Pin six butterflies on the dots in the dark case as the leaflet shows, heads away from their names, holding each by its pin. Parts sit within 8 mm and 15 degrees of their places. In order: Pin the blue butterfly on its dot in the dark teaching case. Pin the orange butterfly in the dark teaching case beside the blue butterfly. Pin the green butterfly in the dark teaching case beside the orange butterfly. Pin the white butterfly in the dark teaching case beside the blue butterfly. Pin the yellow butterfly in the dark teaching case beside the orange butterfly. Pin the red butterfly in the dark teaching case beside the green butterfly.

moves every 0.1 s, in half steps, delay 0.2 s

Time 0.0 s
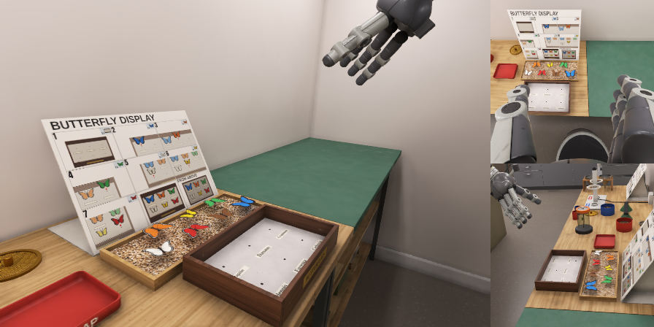C515 R554487416441573534555505583152t500408676i530590678m500590678r470590678e688405379

hold
Ri500503499r500503499
Ri500513494r500513494
Ri500520490r500520490
Ri500528482r500528482
Ri500522485r500522485
Ri500515489r500515489
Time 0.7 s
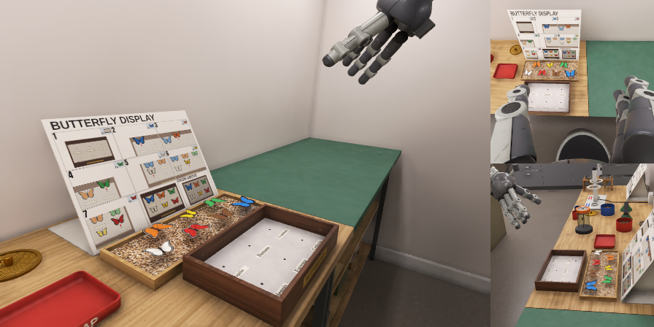C515 R554487416441573534555505583152t500408676i530605672m500590678r470605672e688405379

Ri500508494r500508494
hold
Rt500501500m500499500
R500502500t500509500m500491500
R500504500t500512500m500488500
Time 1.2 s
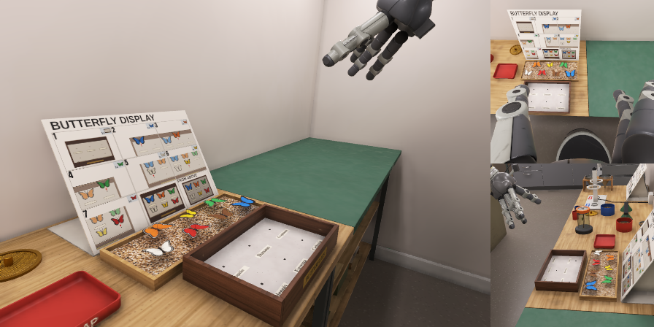C515 R554487416441573534555505583152t500407676i530624658m500590678r470624658e688405379

R500504500t500511500m500489500
Rt500509499m500490499
Rt500508499m500489499
Rt500507500m500489500
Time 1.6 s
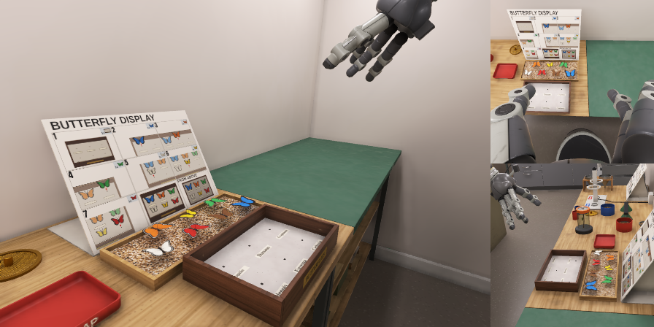C515 R554487416441573534555505583135t500419676i530624658m500577679r470624658e687405379

Rt500507500m500488500
Rt500507500m500488500 B500500501
Rt500507500m500488500 B500500509
Rt500508500m500488500 B500500525
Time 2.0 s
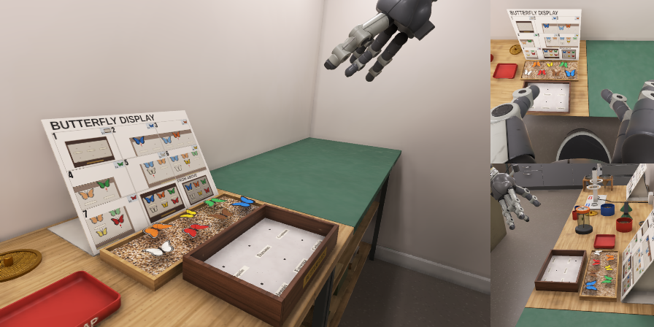C515 R554487416441573534555505584113t500427676i530624658m500564678r470624658e687405379

R500500498t500508499m500488499 B500500541
R500500496t500509500m500488495 B500500554
Rt500509500m500488489 B500500562
R500500498t500510500m500486483 B500500565
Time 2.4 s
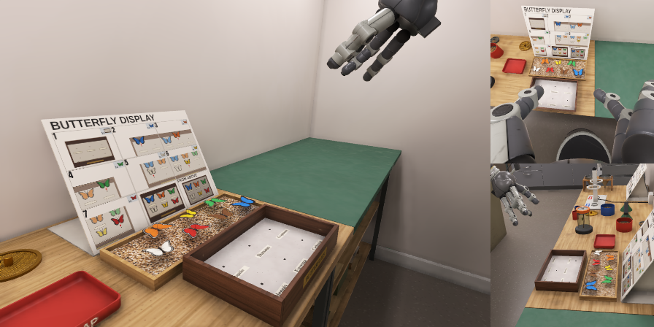C515 R550487404438573529547505588091t500436676i530624658m500549678r470624658e687405379

Rt500510500m500489487 B500500563
Rt500510500m500489493 B500500556
R500500502t500511493m500490498 B500500543
Rt500512489m500487499 B500500527
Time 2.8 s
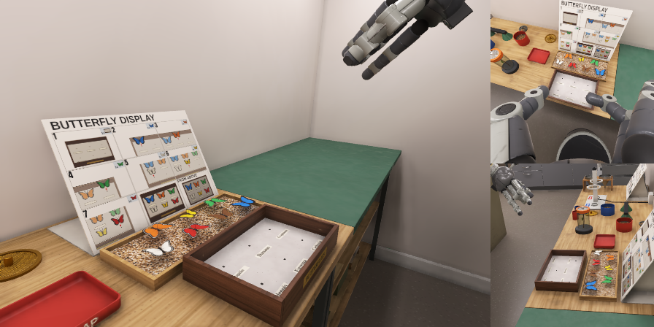C515 R546487377434573517529505596064t500446676i530624658m500533661r470624658e685405379

R500500504t500512485m500487500 B501500511
R500500504t500513487m500490500 B509500501
Rt500510491m500495500 B523500498
Rt500508496m500497500 B537500499
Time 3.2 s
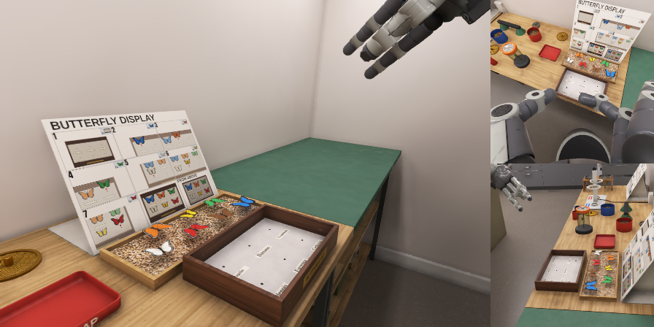C515 R546487367433573512523505597035t500461664i530624658m500519660r470624658e683405379

Rt500505499 B548500500
Rt500505501 B555500500
Rt500508501 B557500500
Rt500506500m500499499 B554500500
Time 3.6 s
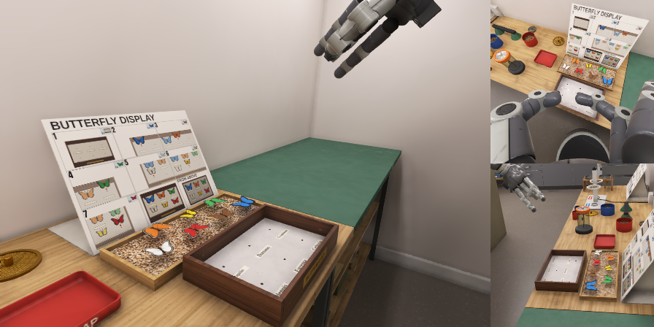C515 R531487378433573512523505597022t500470658i530624658m500515660r470624658e672405388

Rt500504499i500500499m500496498r500500499 B547500500
Rt500504500i500501499m500500499r500501499 B536500500
Rt500505500 B522500500
Rt500505500m500502501
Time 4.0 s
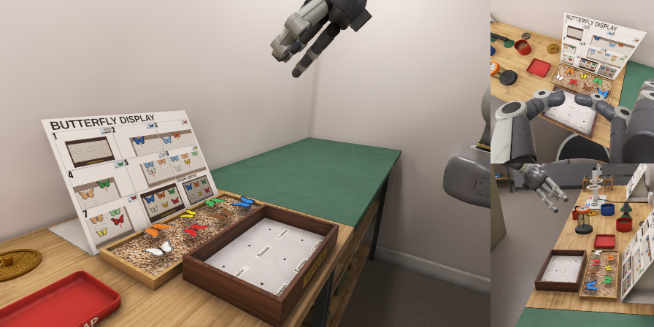C515 R513488392433573512523505597014t500476658i530622659m500513659r470622659e653405402

Rt500502500m500500501
Rt500502498i500501499m500496498r500501499
Rt500501500i500502498m500499500r500502498
Rt500503498i500501499m500496498r500501499
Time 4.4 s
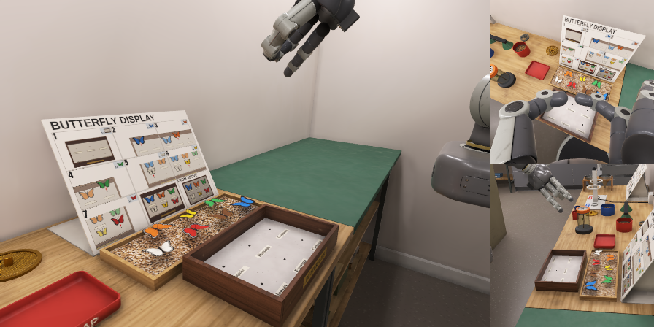C515 R511487394433573512523505597011t500480658i530622659m500514660r470622659e649405405

Rt500500501i500503497m500502501r500503497
Rt500502500i500504496r500504496
hold
Ri500505496r500505496
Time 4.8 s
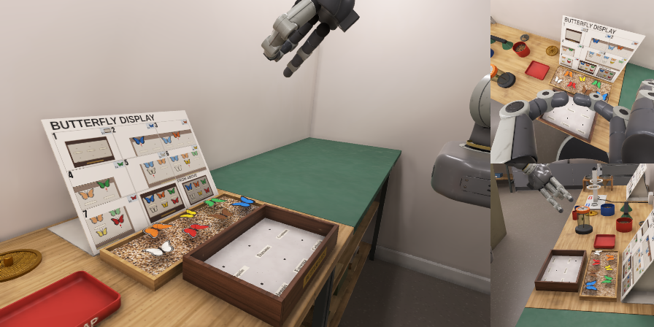C515 R511487394433573512523505597007t500482657i530621660m500512659r470621660e649405405

Ri500503497r500503497
Ri500503497r500503497
Ri500501499r500501499
R500502498
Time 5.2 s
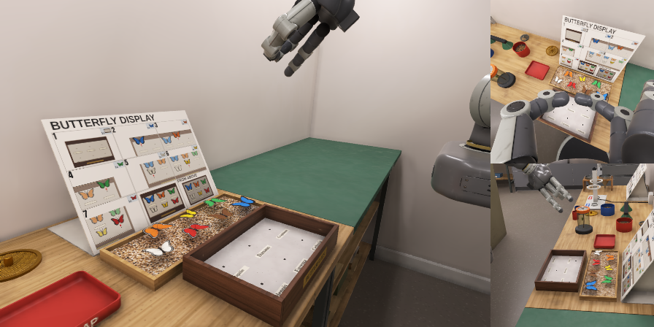C515 R511487394433573512523505597008t500483657i530624658m500514660r470624658e649405405

R500506498498500498500
R500510496496500498500
R500510496496498498500
R500512494494498498500
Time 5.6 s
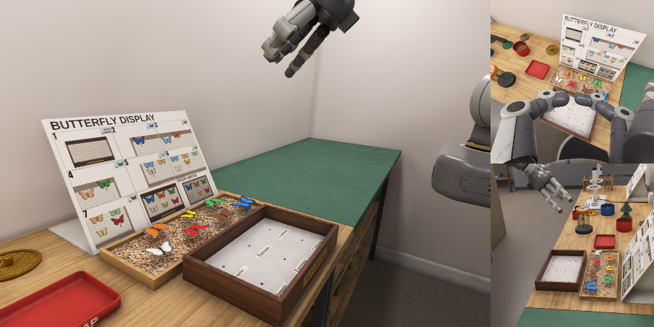C515 R511488394434574511523506597008t500483657i530625657m500514660r470625657e648405405

R500514494494500498500e495500490
R500516494494500498500e495500488
R500518492492498498500e492500494
R499518490490498496500e490498496
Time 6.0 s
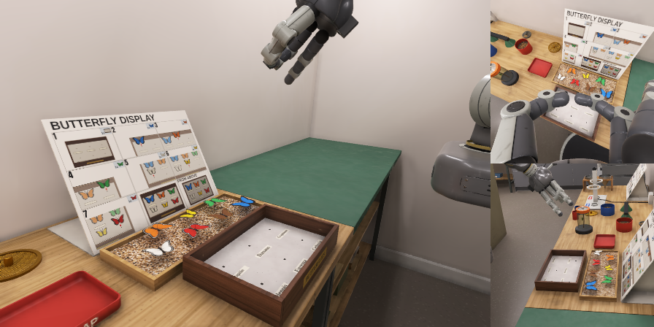C515 R511491392435575508522509597008t500483657i530625657m500514660r470625657e647405404

R496520492490500496500e486498493
R497520490490500498500e488500493
R497522490488500499500e488500495
R496520494488500499500e486500495
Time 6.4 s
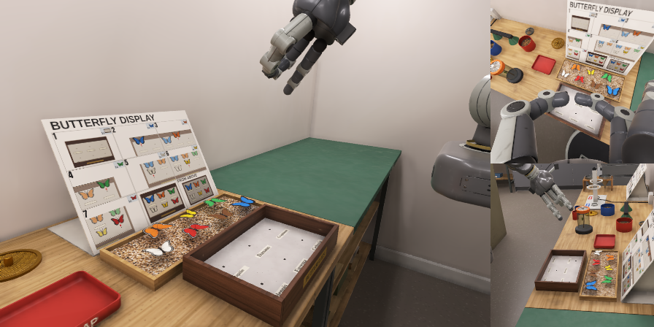C515 R510496390437578502522515596008t500483657i530625657m500514660r470625657e645404403

R494520494488502499500e484498495
R492522494488502499500e482500497
R490520496486504499500e482500497
R488518501486506501500e482500497
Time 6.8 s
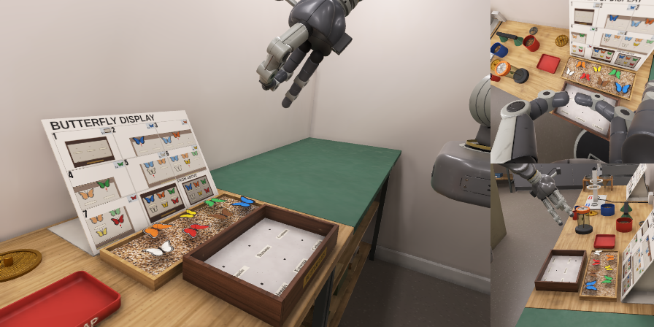C515 R509500388437578496523524594008t500483657i530625657m500514660r470625657e642404402

R486518503488506503500e480500499
R486520505488506503500e480500501
R485518511486508503500e480500501
R485516515486510503500
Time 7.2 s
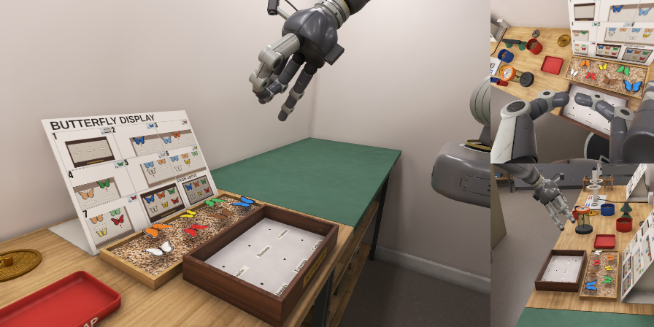C515 R506505388436577491527533591008t500483657i530625657m500514660r470625657e637404401

R485516519488512503500
R485516523490514503500
R485518529490514503500
R486518533492516506500
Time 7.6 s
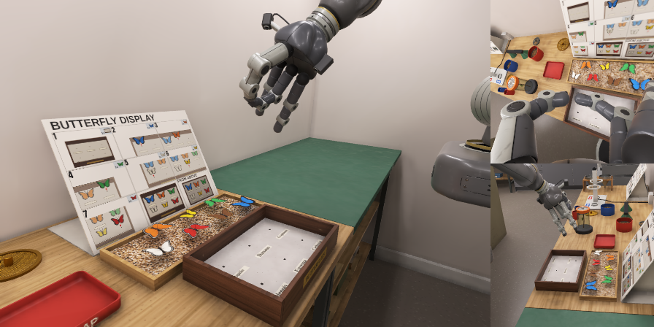C515 R503508392434574489534542584008t500483657i530625657m500514660r470625657e633404402

R488518537492518504500
R490516540492520504500
R492516542492520504500
R494518544492520502500e483504517
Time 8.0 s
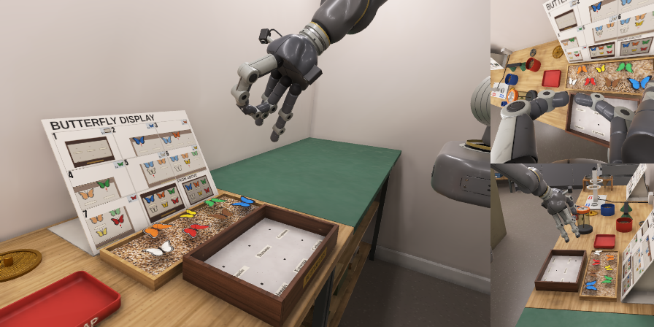C515 R500512399431572493543549576008t500483657i530625657m500514660r470625657e628405404

R496518544492522502500
R499522554490526499500
R501524554490526498500
R506522546492522498500e487502519
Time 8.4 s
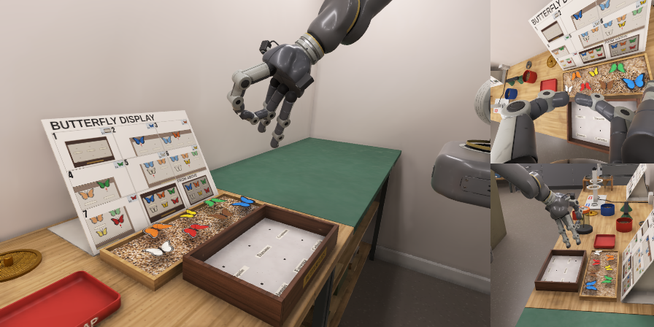C515 R498516408430571499553553566008t500483657i530625657m500514660r470625657e625405406

R510522541494522498500e489502521
R512524543494522496500e491504522
R514524541492520494500e491504518
R516526537492520494500e491504518
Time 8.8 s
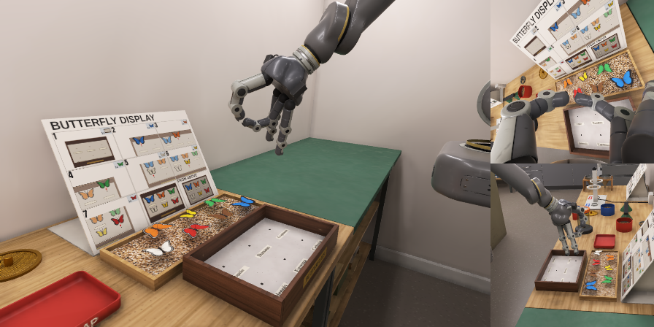C515 R500521419431573507564556552008t500483657i530625657m500514660r470625657e622406411

R518526533492518494500e493504518
R520524531492518492500e495504518
R523522529492518492500e495502518
R523524525494516492500e495502518
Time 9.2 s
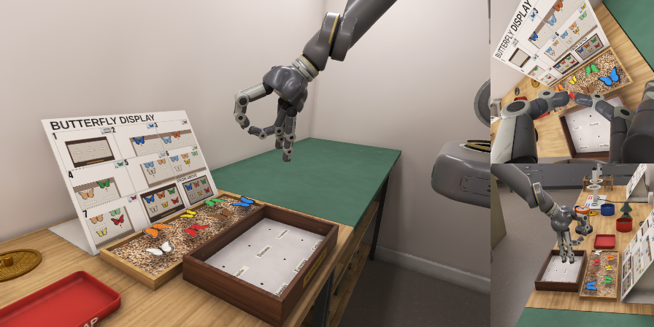C515 R504527427437576512574555539008t500483657i530625657m500514660r470625657e620407415

R521522521494514492500
R521520519492514494500
R521520515492512494500
R519518513492512492500
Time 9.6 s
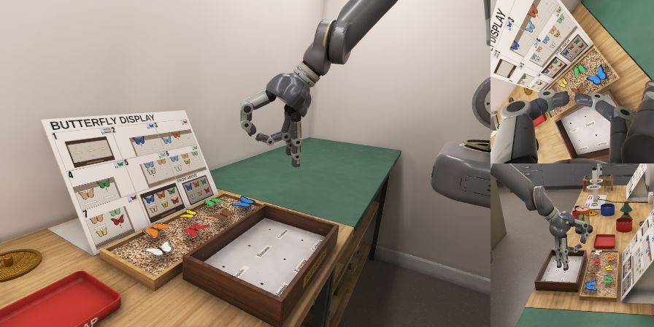C515 R509532433443581515581552527008t500483657i530625657m500514660r470625657e619407418

R517516511492510492500
R518514509494508494500
R516514507494508496500
R514512505494506496500
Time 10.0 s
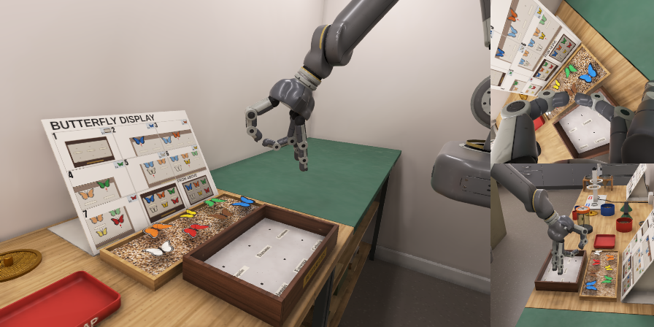C515 R513536435449585515586549517008t500483657i530625657m500514660r470625657e619408422

R512510505496506496500
R510506502496506496500
R508506500
R506504502498502498500e500500500
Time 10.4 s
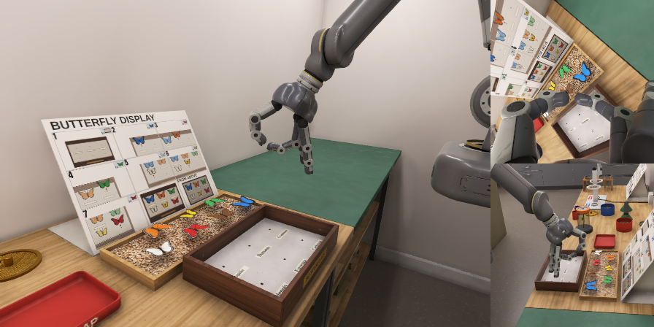C515 R516538436452587514588547511008t500483657i530625657m500514660r470625657e619408424

Re500500498
hold
hold
R496504502498500494500
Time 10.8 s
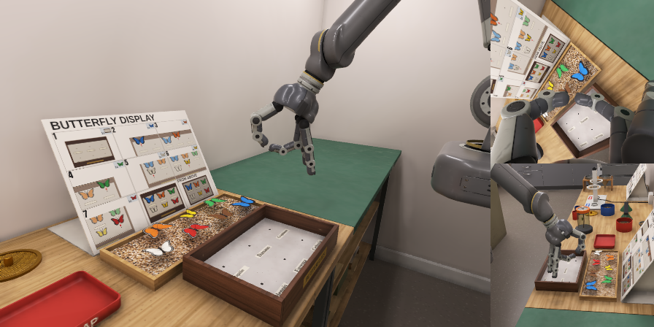C515 R517539437453587514588546509008t500483657i530625657m500514660r470625657e619408424

R490514499497500488500
R480542499493500480500
R472570499491500474500e418550576
R468584500492502470500e402564573
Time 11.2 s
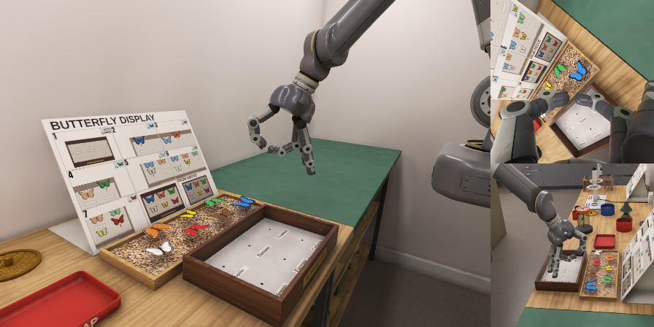C515 R516541436459590512591540508008t500483657i530625657m500514660r470625657e617410429

R468584496492502468500e400576569
R470582498492502466500e403584555
R470568498492500468500e414584544
R472550497491500472500e432582541
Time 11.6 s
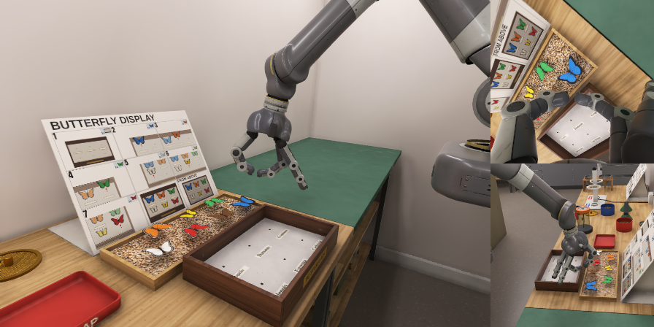C515 R509559436482598506598518505008t500483657i530625657m500514660r470625657e597424445

R480528499495500480500e454564534
R488512501497500486500e475542523
Re490518509
hold
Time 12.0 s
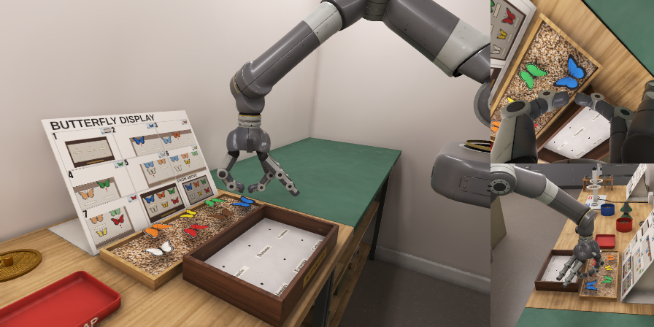C515 R505569436502600500600498505008t500483657i530625657m500514660r470625657e582441454

hold
hold
R500510508e499516516
R499522518e500530530
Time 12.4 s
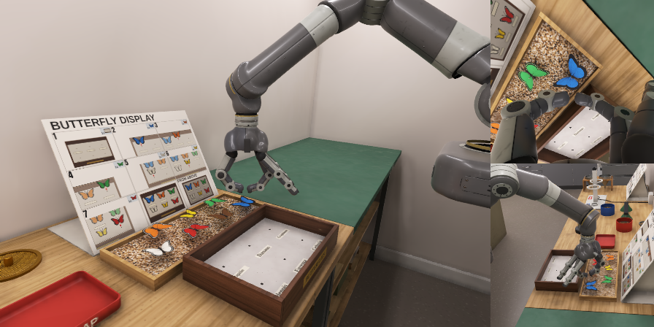C515 R504569436503600500600497505008t500483657i530625657m500514660r470625657e580444455

R499526524e499528526
R499524520
R499520514
R501516512
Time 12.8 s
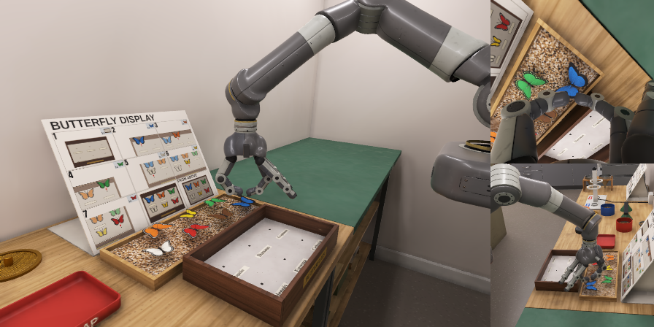C515 R504574439504600500600496505008t500483657i530625657m500514660r470625657e580448460

R500510508
R500506502
hold
hold
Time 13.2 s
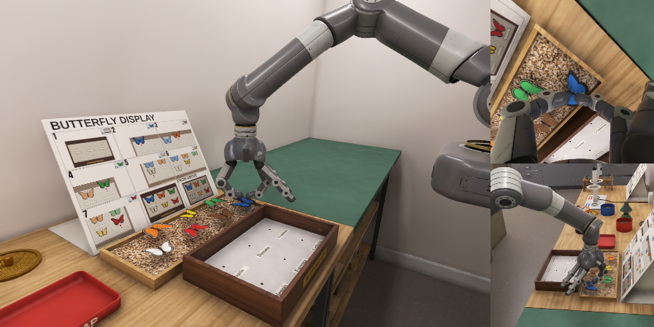C515 R504577441503600500600497505008t500483657i530625657m500514660r470625657e580450462

hold
Rt500505500m500496500
hold
Rm500495500
Rt500504500m500495500
Rt500504500
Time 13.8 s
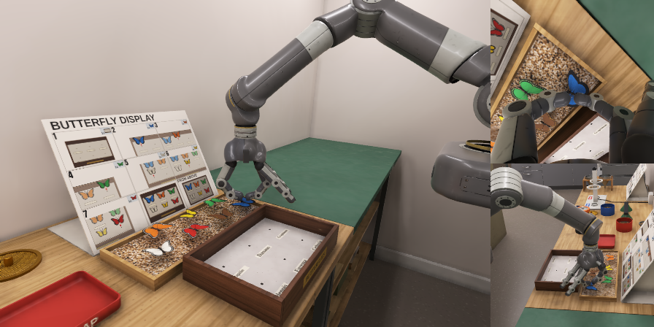C515 R504577441503600500600497505003t500486658i530625657m500512660r470625657e580451461

Rt500499500m500499500
Rt500500499i500497502m500497498r500497502
Rt500501498i500495505r500495505
Rt500503499i500493506m500496498r500493506
Ri500493506r500493506
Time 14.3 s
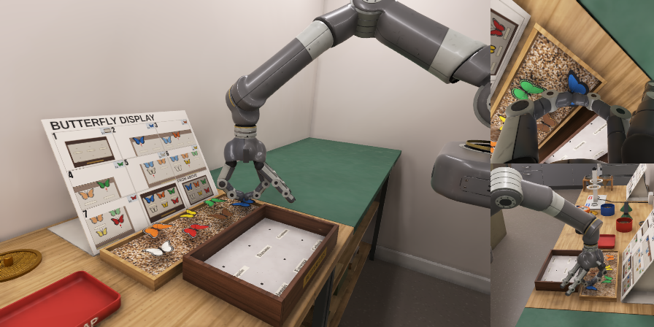C515 R504577441503600500600497505000t500488658i530624657m500508660r470624657e580451461

R500498500
Ri500496503r500496503
Rt500502499m500497499
Ri500498501r500498501
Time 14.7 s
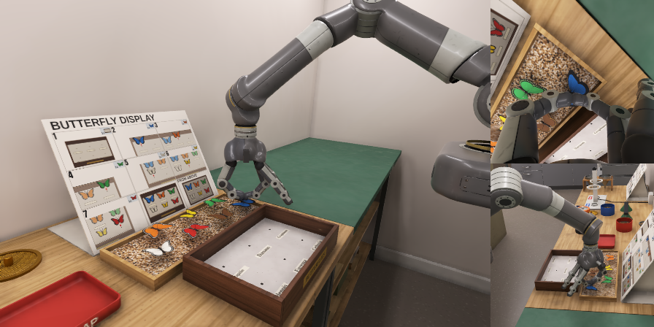C515 R504577441503600500600497505000t500489657i530617664m500507659r470617664e580450461

R500500500i500498501r500498501
hold
Ri500498501r500498501
R500498500
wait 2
Rt500503499i500499501m500496498r500499501
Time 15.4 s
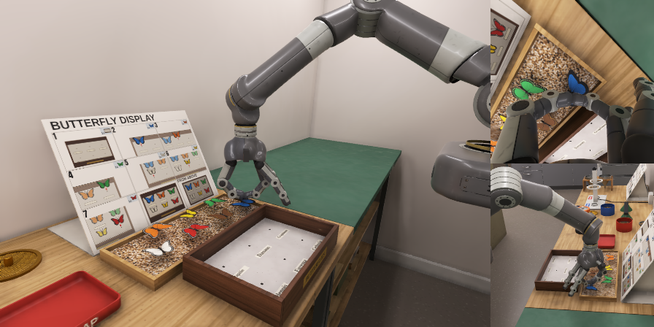C515 R504576441503600500600497505000t500489657i530612667m500507659r470612667e580450461

Rt500503498i500497502m500495497r500497502
Rt500504498i500495503m500494497r500495503
Ri500494504m500493496r500494504
Rt500505497i500494504m500492496r500494504
Ri500494503m500491495r500494503
Rt500506497i500494503r500494503
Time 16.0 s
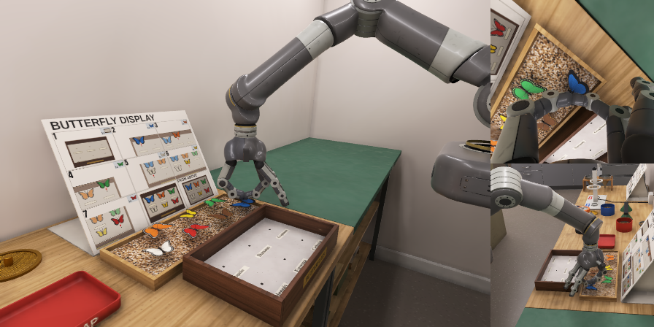C515 R504576441503600500600497505000t500490657i530607669m500507660r470607669e580450461

R500498500t500507496i500494503m500490494r500494503
hold
R500498500i500495502m500489494r500495502
R500496500
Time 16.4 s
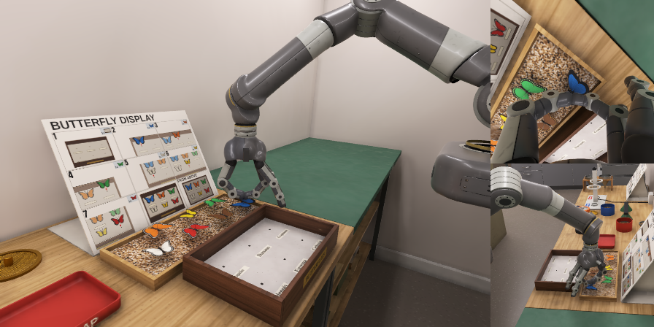C515 R504576441503600500600497505000t500490658i530600674m500507660r470600674e580450461

R500492500
R500486500
R500478500
R502470500i500499501r500499501
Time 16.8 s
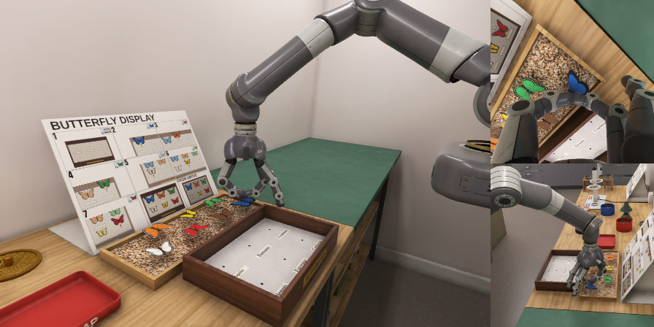C515 R504575441503600500600497505000t500490658i530595675m500506660r470595675e580450461

R500462496500500502500
R499454490501502510500
R497454478505502522500
R496458462508502534500
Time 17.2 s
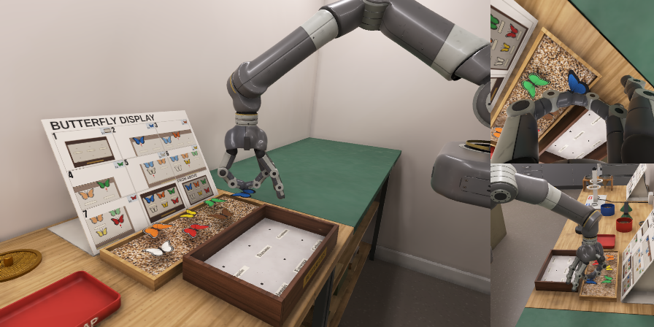C515 R504568441501600500600499504000t500490658i530595676m500506660r470595676e583446460

R495468450508502540500
R493476446504502540500
R491482443502502538500
R493484444498502534500
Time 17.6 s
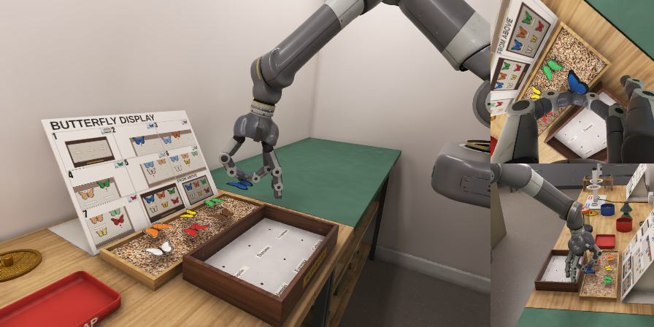C515 R502559432476597506597524503000t500490658i530594676m500506660r470594676e591432452

R493488444497502526500
R493490448495502518500e499476440
R491490443493502514500e496484452
R491492431490502509500
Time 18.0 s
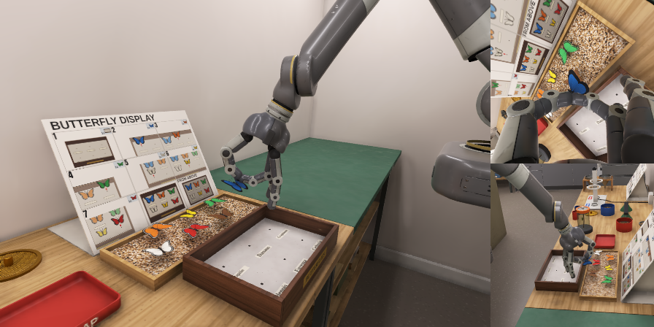C515 R500556420455589505589545501000t500490658i530594676m500506660r470594676e594421435

R490494417488500503500
R486498413488500499500
R486502417488502497500
R488506427490502492500e469522516
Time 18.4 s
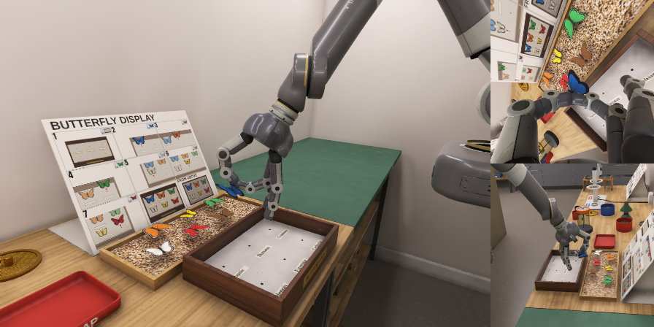C515 R497555403450587499587550496000t500490658i530594676m500506660r470594676e593419427

R491508437493500486500e466534538
R491508447493500482500e462540538
R491510449497502474500e452548534
R491512449500502466500
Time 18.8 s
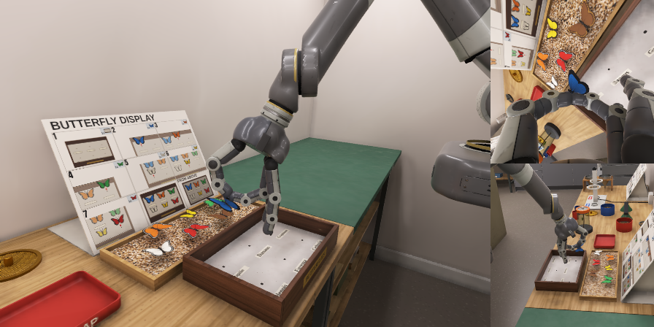C515 R495556388457590494590542492000t500490658i530594676m500506660r470594676e586424429

R492514452500502460500
R494514456502502458500
R494514458504500458500
R496512470506500468500
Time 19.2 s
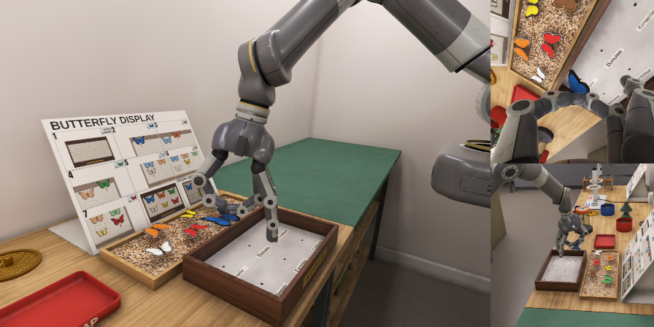C515 R494559377482598494598517490000t500490658i530594676m500506660r470594676e574436434

R497508484505500480500e463542484
R500502494502500490500
hold
hold
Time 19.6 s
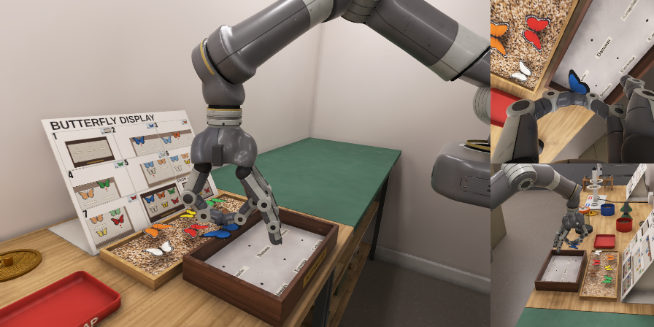C515 R494561372503600497600496491000t500490658i530594676m500506660r470594676e562448429

R500500500
R500504502500500502500
R502514506496500506500e503510528
R503526512492500510500e505520550
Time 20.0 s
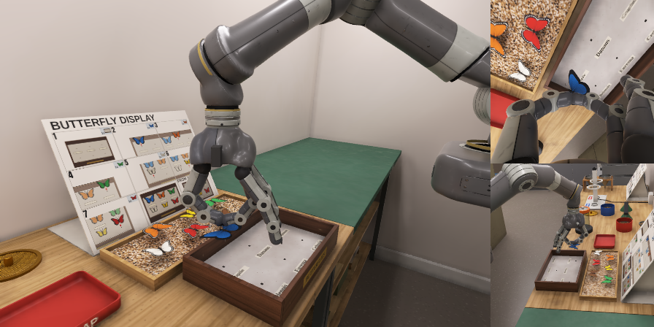C515 R494561372504600497599496491000t500490658i530594676m500506660r470594676e561449429

R503540516489498511500e506522546
R503546512491498512500e504518534
R502542506494498508500
R502536504496500504500
